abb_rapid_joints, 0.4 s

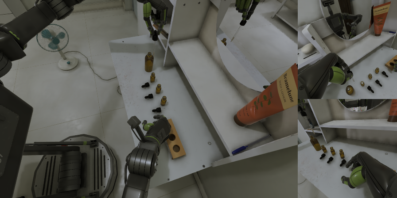R joints 71 32 -82 100 -118 37 -110, 499 55 55, -19 64 -74, 96 29 0, 17, tips 15 24 124, 15 69 125, 6 43 74, -10 40 66, -22 39 60. L joints 86 62 -57 85 90 -75 23, 558 324 255, 1 -35 -94, -99 9 -5, 0, tips 15 -37 125, 16 -58 125, 7 -43 73, -10 -41 65, -22 -39 58. Torso joints 279. Base. Camera 428 -161 594, 13 50 -86, 98 -19 4
T_ROB_R: MoveAbsJ [70.5,32.4,-82.1,100.0,-117.7,37.3,-110.2], vmax, fine, tool0;
T_ROB_R: g_MoveTo 17.3;
T_ROB_R: Set_thumb [14.7,23.9,124.2];
T_ROB_R: Set_index [15.2,68.8,125.0];
T_ROB_R: Set_middle [6.4,43.5,74.3];
T_ROB_R: Set_ring [-9.9,40.3,66.3];
T_ROB_R: Set_little [-21.6,39.2,60.1];
T_ROB_L: MoveAbsJ [86.4,61.8,-57.3,85.1,90.4,-75.4,23.4], vmax, fine, tool0;
T_ROB_L: g_MoveTo 0.0;
T_ROB_L: Set_thumb [15.5,-37.1,124.6];
T_ROB_L: Set_index [16.0,-58.4,125.4];
T_ROB_L: Set_middle [6.6,-43.0,73.0];
T_ROB_L: Set_ring [-10.4,-40.7,64.8];
T_ROB_L: Set_little [-21.8,-38.9,58.2];
Set_torso [278.6];
Set_base [0.0,0.0,0.0];

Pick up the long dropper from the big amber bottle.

T_ROB_R: MoveAbsJ [70.4,32.3,-82.1,100.0,-117.8,37.3,-110.2], vmax, fine, tool0;
T_ROB_R: Set_thumb [14.8,23.7,124.2];
T_ROB_R: Set_index [15.1,69.1,125.0];
T_ROB_R: Set_middle [6.4,43.5,74.4];
T_ROB_R: Set_ring [-9.9,40.3,66.4];
T_ROB_R: Set_little [-21.4,39.2,60.1];
T_ROB_L: MoveAbsJ [85.1,53.2,-60.4,87.3,91.0,-71.3,22.7], vmax, fine, tool0;
T_ROB_L: Set_thumb [15.6,-39.1,124.1];
T_ROB_L: Set_index [16.2,-56.6,124.9];
T_ROB_L: Set_middle [6.5,-43.5,73.6];
T_ROB_L: Set_ring [-10.5,-40.3,65.4];
T_ROB_L: Set_little [-21.5,-38.9,58.0];
Set_base [0.0,0.1,0.0];
